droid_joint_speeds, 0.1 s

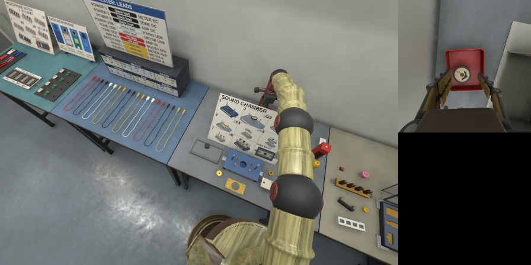R joints -23 70 12 35 0 61 87, 799 321 63, 1 0 -100, -90 -44 -1, 70. Torso joints 314. Base. Camera 35 237 986, 37 29 -88, 61 -79 0

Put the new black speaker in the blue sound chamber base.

[0.10, -0.21, 0.09, 0.18, 0.00, -0.07, -0.04, 0.47, 0.000, 0.000, 0.000, 0.00]
